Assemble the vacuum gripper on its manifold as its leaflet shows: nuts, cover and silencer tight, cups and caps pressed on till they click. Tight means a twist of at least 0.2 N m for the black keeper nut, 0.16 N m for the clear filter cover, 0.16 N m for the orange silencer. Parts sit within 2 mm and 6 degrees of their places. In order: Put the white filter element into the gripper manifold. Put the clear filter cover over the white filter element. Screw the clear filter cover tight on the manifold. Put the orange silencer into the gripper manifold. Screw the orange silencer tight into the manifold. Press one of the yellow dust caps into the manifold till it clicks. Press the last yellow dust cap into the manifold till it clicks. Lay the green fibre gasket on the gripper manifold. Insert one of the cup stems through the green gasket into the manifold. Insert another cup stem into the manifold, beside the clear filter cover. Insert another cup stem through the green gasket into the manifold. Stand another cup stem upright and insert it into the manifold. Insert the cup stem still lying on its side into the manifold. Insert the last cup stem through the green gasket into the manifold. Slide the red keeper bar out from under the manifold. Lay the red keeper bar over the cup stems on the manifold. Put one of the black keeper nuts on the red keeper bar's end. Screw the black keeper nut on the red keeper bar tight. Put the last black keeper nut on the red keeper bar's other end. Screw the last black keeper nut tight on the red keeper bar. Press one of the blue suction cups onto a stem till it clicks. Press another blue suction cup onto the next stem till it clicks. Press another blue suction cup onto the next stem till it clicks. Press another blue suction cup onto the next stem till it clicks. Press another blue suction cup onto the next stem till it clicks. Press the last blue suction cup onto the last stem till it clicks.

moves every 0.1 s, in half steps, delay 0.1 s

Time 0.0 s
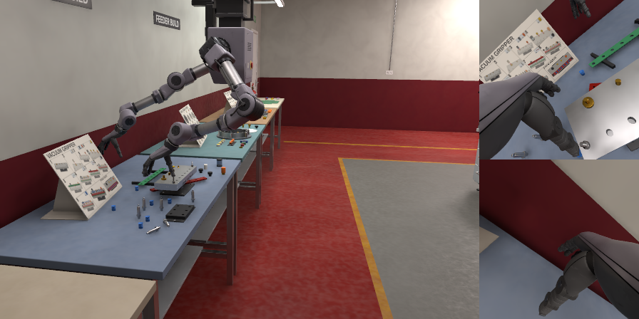C514 R330623762500600500401500517096t515488623i526605624m505606625r484606622l460602603e415530794 L413623676500600500599500483096t515512623i526395624m505394625r484394622l460398603e510546652

hold
L500494500
L500482500
L494464500
L486446502
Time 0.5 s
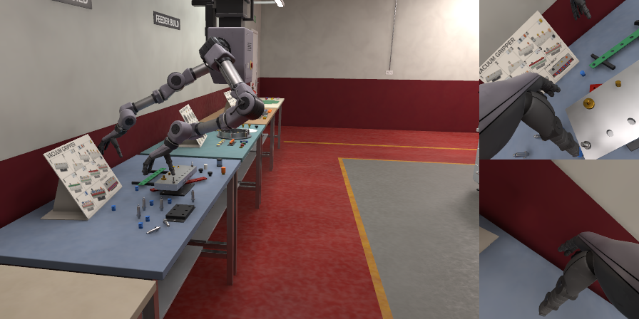C514 R330623762500600500401500517096t515488623i526605624m505606625r484606622l460602603e415530794 L413621676500600500599500483096t515512623i526395624m505394625r484394622l460398603e510545650

L466436505
L443432510
L422430514
L409430518
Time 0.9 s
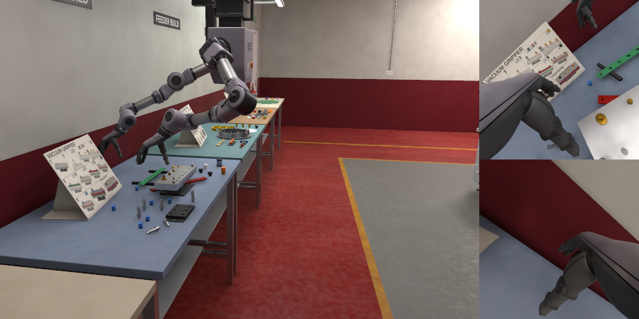C514 R330623762500600500401500517096t515488623i526605624m505606625r484606622l460602603e415530794 L406609677500600500599500483096t515512623i526395624m505394625r484394622l460398603e502539640

L405434516
L405434516
L405432516
L406432518
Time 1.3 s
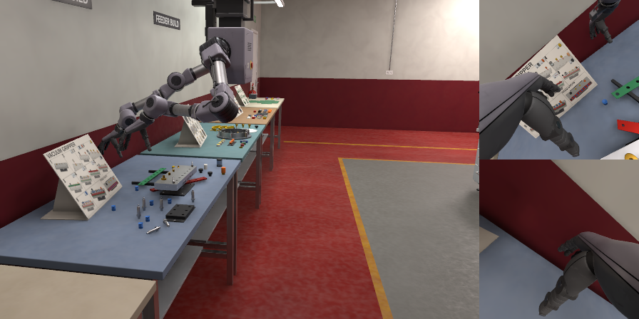C514 R330623762500600500401500517096t515488623i526605624m505606625r484606622l460602603e415530794 L384593681500600500599500483096t515512623i526395624m505394625r484394622l460398603e484546639

L406434518
L402432516
L405434516
L410438516
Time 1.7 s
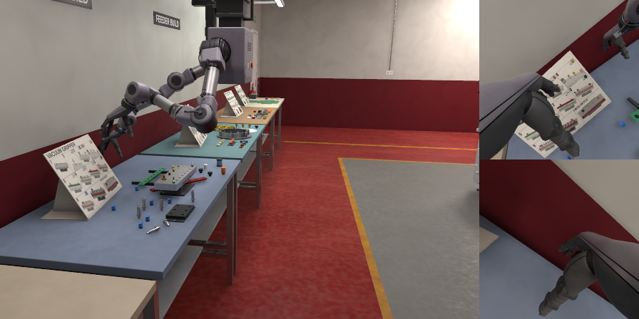C514 R330623762500600500401500517096t515488623i526605624m505606625r484606622l460602603e415530794 L365580684500600500599500483096t515512623i526395624m505394625r484394622l460398603e464559651

L429450512
L450464509
L473480504
L489492503
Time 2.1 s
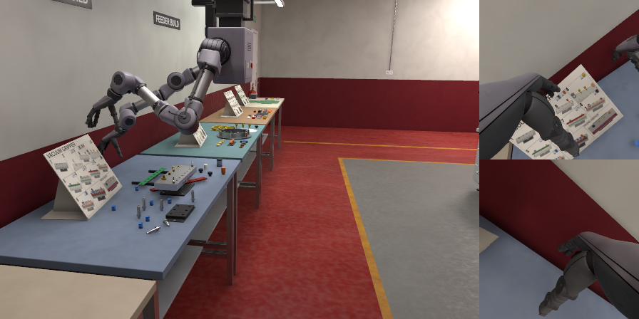C514 R330623762500600500401500517096t515488623i526605624m505606625r484606622l460602603e415530794 L352571686500600500599500483096t515512623i526395624m505394625r484394622l460398603e445563665

hold
hold
hold
B496499500
B486497500
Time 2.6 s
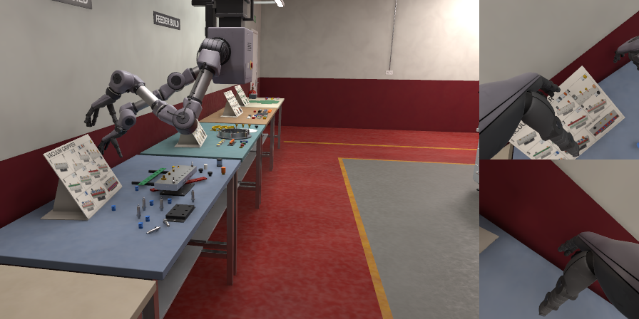C514 R330623762500600500401500517096t515488623i526605624m505606625r484606622l460602603e415530794 L351570687500600500599500483096t515512623i526395624m505394625r484394622l460398603e443563666

B473493500
B459490501
B448487501
B441486501
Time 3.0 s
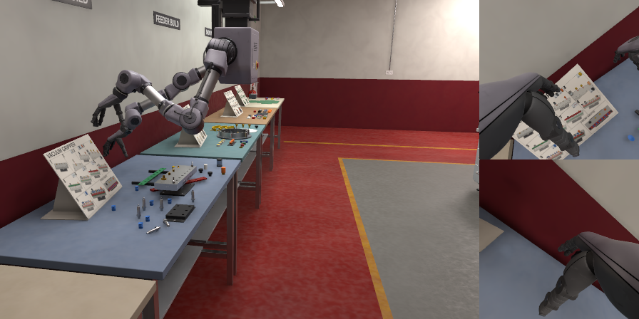C514 R337623763500600500401500517096t515488623i526605624m505606625r484606622l460602603e425530794 L358570687500600500599500483096t515512623i526395624m505394625r484394622l460398603e453563667

B437485500
B437485500
B441485500
B447487501
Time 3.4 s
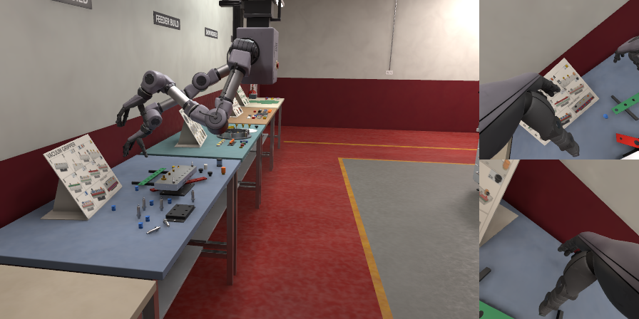C514 R366623764500600500401500517096t515488623i526605624m505606625r484606622l460602603e450530796 L387570689500600500599500483096t515512623i526395624m505394625r484394622l460398603e479563669

B457489501
B470493501
B483496500
hold
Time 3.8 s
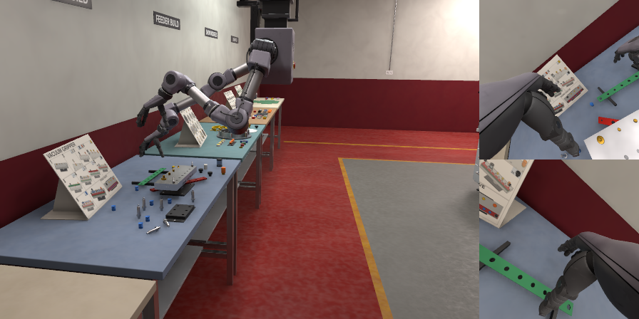C514 R386623765500600500401500516096t515488623i526605624m505606625r484606622l460602603e470530797 L407570690500600500599500484096t515512623i526395624m505394625r484394622l460398603e498563670

hold
hold
hold
hold
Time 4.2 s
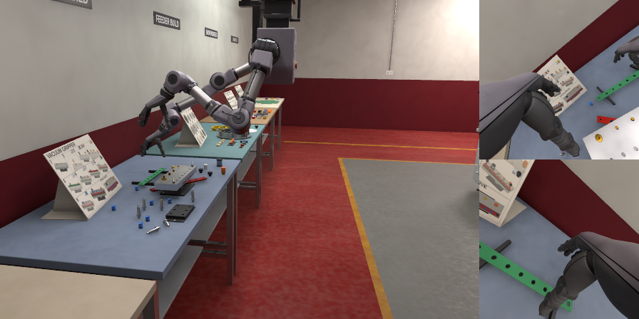C514 R386623766500600500401500517096t515488623i526605624m505606625r484606622l460602603e471530797 L407570690500600500599500483096t515512623i526395624m505394625r484394622l460398603e499563670

hold
hold
R498502504499502501500
R494504511498504504500
R488510522497510508500
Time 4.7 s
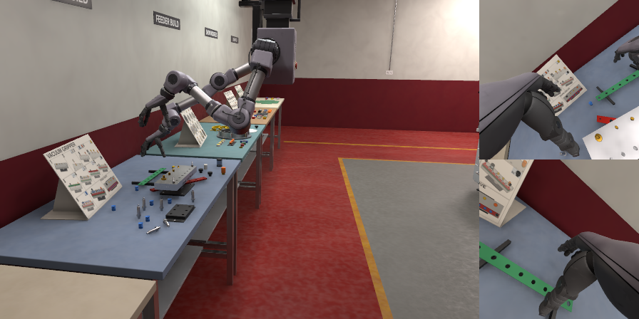C514 R386623766499600499402499517096t515488623i526605624m505606625r484606622l460602603e471530797 L408570690500600500599500483096t515512623i526395624m505394625r484394622l460398603e500563670

R484516535494516514500
R480520549492520518500
R476522562491522522500
R476526576487524527500
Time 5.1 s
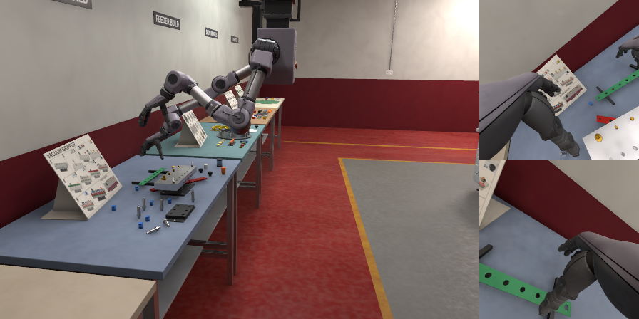C514 R382626774489599496405490529096t515488623i526605624m505606625r484606622l460602603e473534800 L408570690500600500599500483096t515512623i526395624m505394625r484394622l460398603e500563670

R481530590485526531500
R486528602484528535500
R496526609484526538500
R509524613482522539500
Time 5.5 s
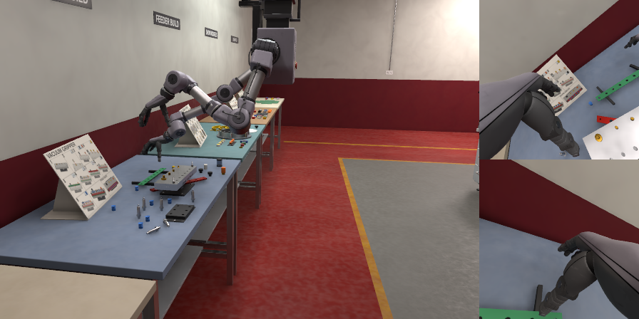C514 R378631790469595490414477545096t515488623i526605624m505606625r484606622l460602603e480546806 L408570690500600500599500483096t515512623i526395624m505394625r484394622l460398603e500563670

R523522619482518539500
R528504611483506541500
R526474586495480544500
R522442546512454541500
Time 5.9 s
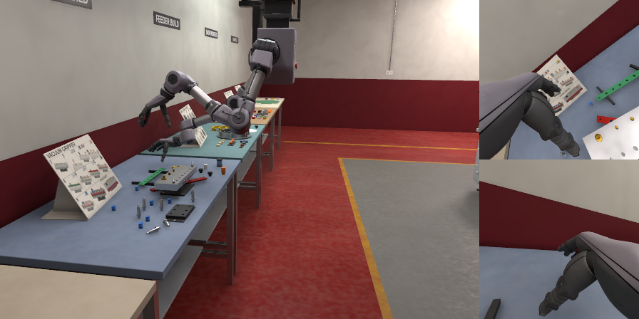C514 R381634816441578482429459557096t515488623i526605624m505606625r484606622l460602603e493560814 L408570690500600500599500483096t515512623i526395624m505394625r484394622l460398603e500563670

R527430511525438535500
R544436494530432526500
R568454488532432514500
R586470492535432505500
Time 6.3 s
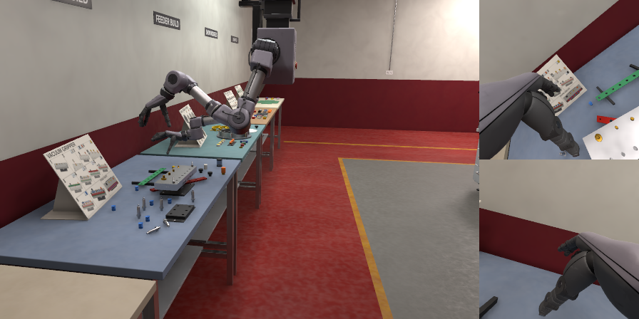C514 R386622818435569469424439522096t515488623i526605624m505606625r484606622l460602603e508569821 L408570690500600500599500483096t515512623i526395624m505394625r484394622l460398603e500563670

R601484495538434497500
R610496506540440490500
R614506516540448481500
R615510525540454476500
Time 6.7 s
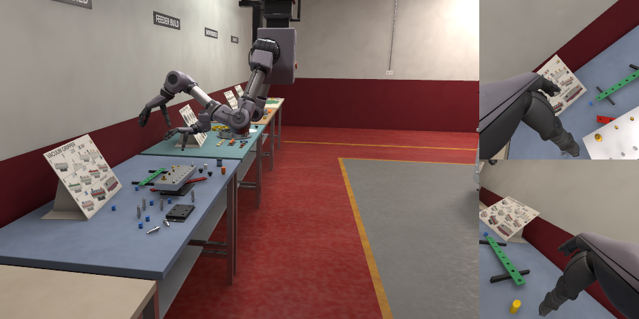C514 R409619818455582464425443466096t515488623i526605624m505606625r484606622l460602603e522574826 L408570690500600500599500483096t515512623i526395624m505394625r484394622l460398603e500563670

R615508534540458473500
R609506539536466471500
R601504542535472473500
R588500540530480474500
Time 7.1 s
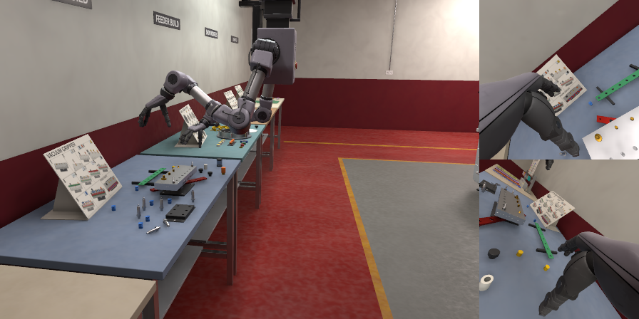C514 R431621824477595477430468436096t515488623i526605624m505606625r484606622l460602603e534576831 L408570690500600500599500483096t515512623i526395624m505394625r484394622l460398603e500563670

R574496537526484478500
R561494533520488481500
R547494527517492483500
R531494518512496489500
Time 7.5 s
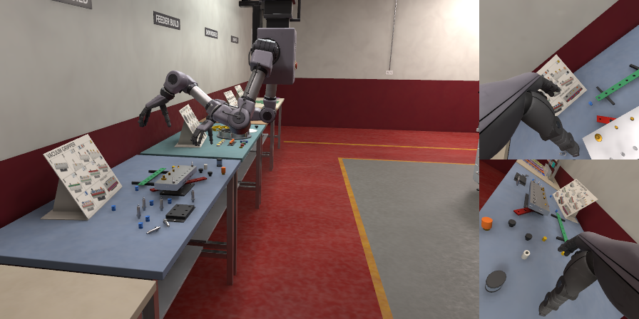C514 R450621834496600496435494424096t515488623i526605624m505606625r484606622l460602603e542576834 L408570690500600500599500483096t515512623i526395624m505394625r484394622l460398603e500563670

R515498507506498494500
R506500503
hold
hold
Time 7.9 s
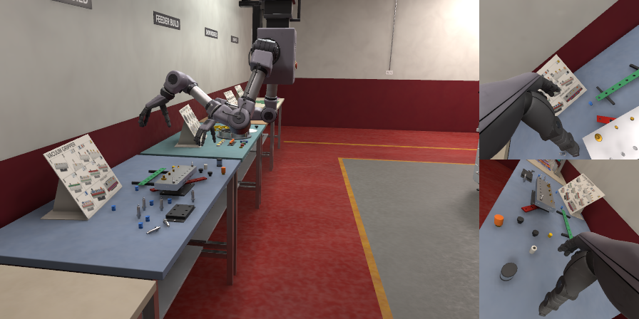C514 R453620836500600500436500423096t515488623i526605624m505606625r484606622l460602603e543576834 L408570690500600500599500483096t515512623i526395624m505394625r484394622l460398603e500563670

hold
hold
R499500499
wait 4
Rm500487500r500495501
Rm500461491r502472499l503485506
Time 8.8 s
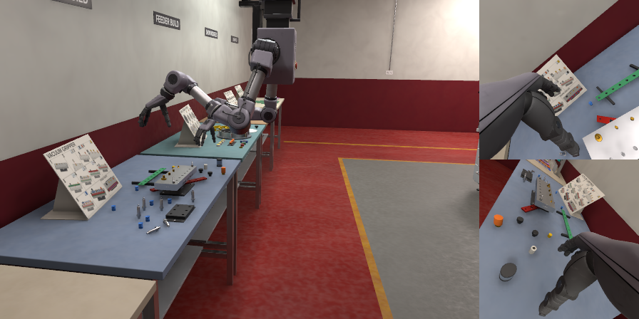C514 R453620836500600500436500423096t515488623i526605624m505606625r484606622l460602603e543576834 L408570690500600500599500483096t515512623i526395624m505394625r484394622l460398603e500563670

Ri500499500m500443468r505441477l510454501
Rm500453453r504441451l513438477
Rm500476459r502466451l509453453
Rr500491467
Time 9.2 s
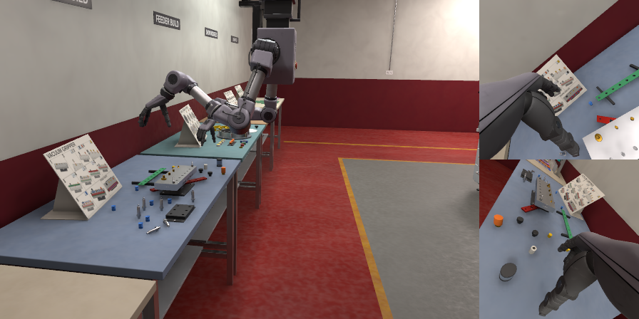C514 R453620836500600500436500423074t515488623i526604625m505549596r489549600l470556604e543576834 L408570690500600500599500483096t515512623i526395624m505394625r484394622l460398603e500563670

hold
Rr500500495l500500495
R500500494500498500500t500502501i499493501l500501496
R499502484500494500500t500506501i499490501
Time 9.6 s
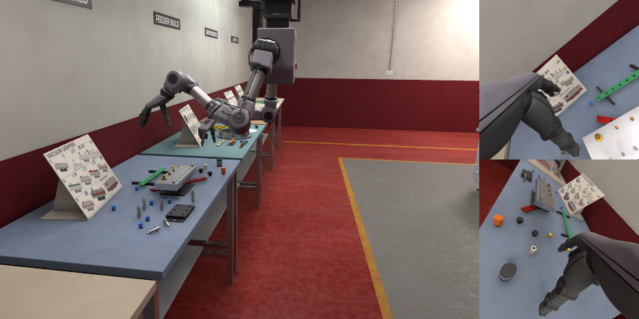C514 R453620836500600500436500423071t515488623i526604624m505543575r489540567l473537563e543576834 L408570690500600500599500483096t515512623i526395624m505394625r484394622l460398603e500563670

R498508466500488500500t500509501i499488501
R499520443500480500500t500511501i499489500
R499536424500474500500t500511501i499489500
R498554411501468499500i499489500
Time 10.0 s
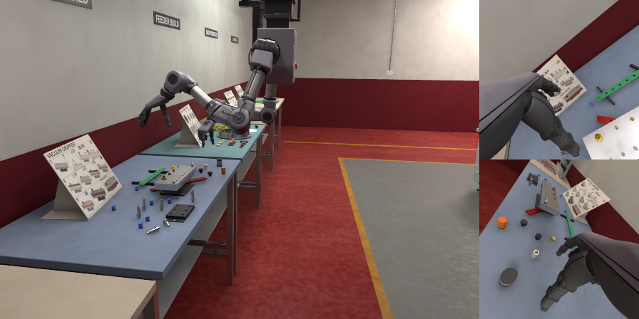C514 R452621831500600500440500420060t515494624i525593626m505543574r489540567l473538559e541577828 L408570690500600500599500483096t515512623i526395624m505394625r484394622l460398603e500563670

R498560414501468499500t500504498i499489500
R498558425500472500500t500506499i499489500
R500548448500480500500t500509500i499489500
R499534470500488500500t500510500i500495500
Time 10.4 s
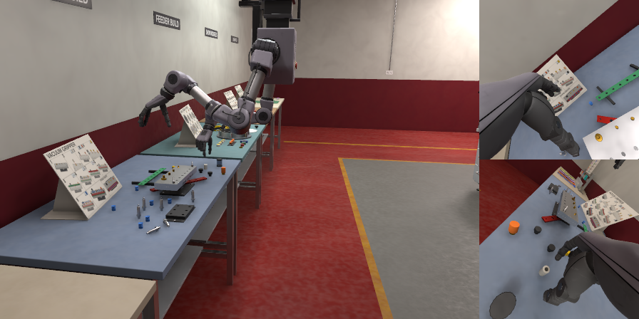C514 R452634812500600500461500408040t515505624i523577626m505543574r489540567l473538559e534576812 L408570690500600500599500484096t515512623i526395624m505394625r484394622l460398603e500564670

R499522487t500511500i500496500
Rt500509500
R500502500t500509500
Rt500505499i499491498m500500499r500500499
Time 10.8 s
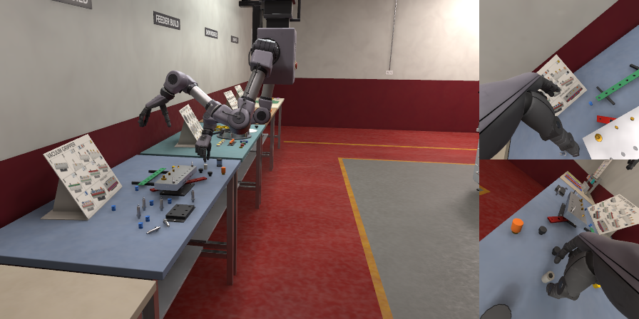C514 R452639808500600500466500406026t515516624i523571626m505543574r489540567l473538559e532576809 L408570690500600500599500483096t515512623i526395624m505394625r484394622l460398603e500563670

Rt500499500i500499500m500501500
R500502500t500501500i500501500
R500506500
R500514500
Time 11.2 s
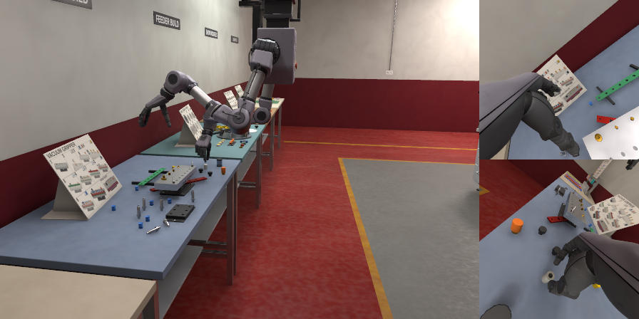C514 R452639808500600500466500406020t515521624i522567625m505544574r489540566l473538559e532576809 L408570690500600500599500483096t515512623i526395624m505394625r484394622l460398603e500563670

R497522500m500499500
R497530500
R497532500
R500528500t500503500i500498500
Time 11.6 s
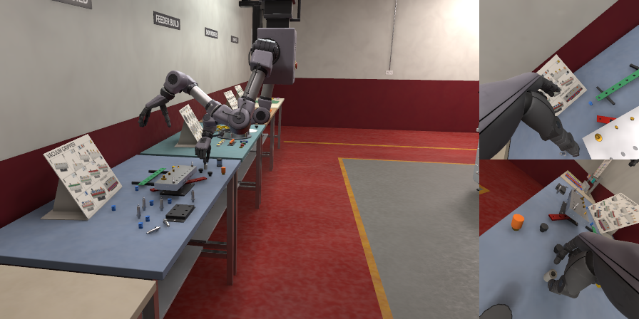C514 R451643808500600500466500406019t515523624i522569625m505543574r489540566l473538559e531576810 L408570690500600500599500483096t515512623i526395624m505394625r484394622l460398603e500563670

R500520500t500506500i500495500
R500512500t499509500i499491500
R500506500t500505500i500495500
Rt500505499i500496499m500500499l500500499
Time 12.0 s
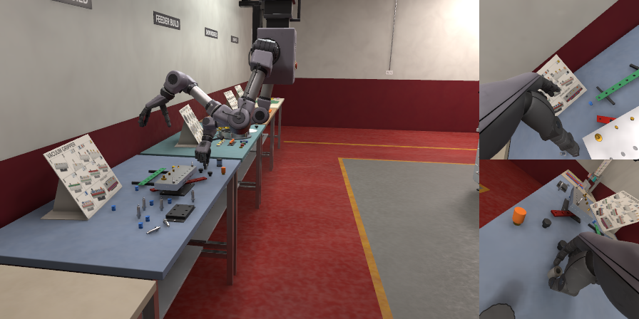C514 R451648808500600500466500406011t515528624i522565625m505543574r489540566l473538559e529576811 L408570690500600500599500483096t515512623i526395624m505394625r484394622l460398603e500563670

Rt500501500i500499500l500499500
Rt500499500i500498500
Rt500503499i499496499
Rt501508498i500492498m500500497r500500497l500500498
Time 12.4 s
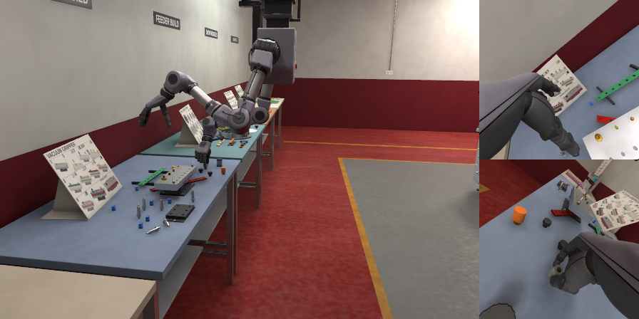C514 R451648808500600500466500406007t515531624i522562625m505543574r489540566l473537559e529576811 L408570690500600500599500483096t515512623i526395624m505394625r484394622l460398603e500563670

R500498500
R500490500t501509498i499492498m500500497r500500497l500500497
R500476500i499492497m500500497r500500497l500500497
R500456500i499491497m500500497
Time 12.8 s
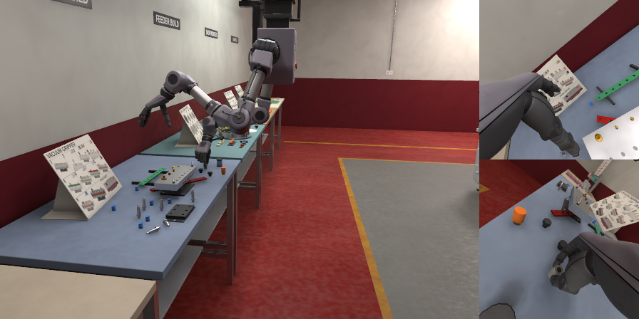C514 R451648808500600500466500406005t515532624i522560625m505543571r489540563l473537558e530576811 L408570690500600500599500483096t515512623i526395624m505394625r484394622l460398603e500563670

R500440500m500500497r500500497l500500498
R500432500500498500500t502509498m500500497r500501497l500501498
R500440500
R500456500m500500497r500501497l500501498
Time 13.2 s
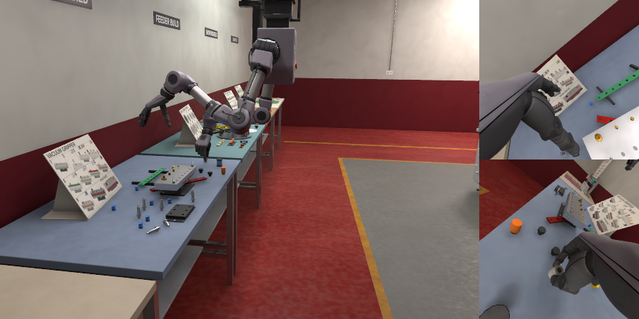C514 R451636808500600500466500406005t514532624i522560625m505543567r488541559l473537554e532576809 L408570690500600500599500483096t515512623i526395624m505394625r484394622l460398603e500563670

R500478500
R500490500
Rm500501498r500501499l500501499
hold
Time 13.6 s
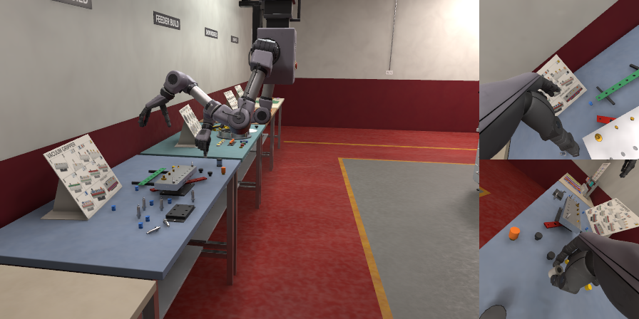C514 R451630808500600500467500406005t514532624i522560625m505543564r488542557l473538552e532576808 L408570690500600500599500483096t515512623i526395624m505394625r484394622l460398603e500563670

hold
B500500501
Rt503508498m500501500l500501499 B500500506
B499500513
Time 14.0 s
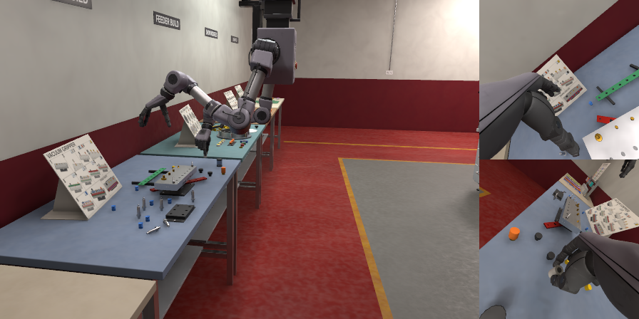C514 R451630807500600500467500406005t514532624i522560625m505544563r488543556l473539552e532576808 L408570690500600500599500484096t515512623i526395624m505394625r484394622l460398603e500563670

B497499522
B496499531
B495499538
B494498545
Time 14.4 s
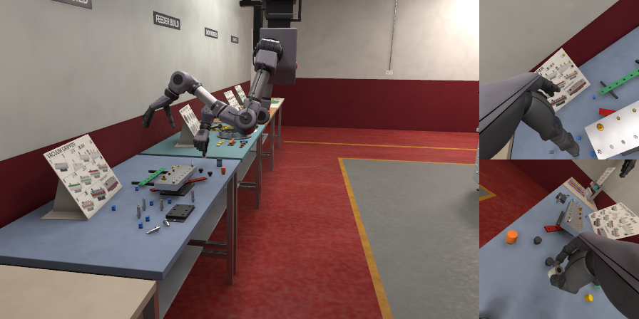C514 R450630802500600500472500404006t515532624i522560625m505545563r488543556l472540551e530576807 L413570682500600500599500489096t515512623i526395624m505394625r484394622l460398603e506563668

B493498552
B492498560
B491498566
B490497570
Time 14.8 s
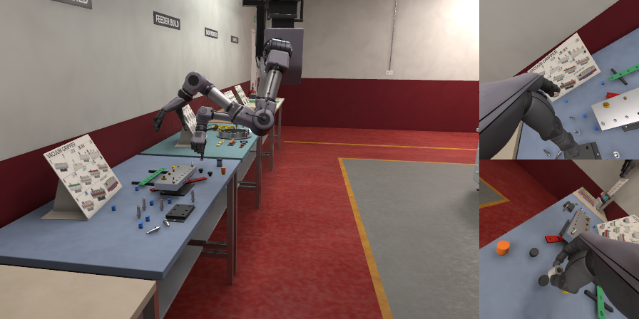C514 R448630786500600500489500401006t515532624i522560625m505545563r488543556l472540551e527576805 L432570661500600500600500506096t515512623i526395624m505394625r484394622l460398603e523563663

B490496576
B490496579
B489497584
B489497587
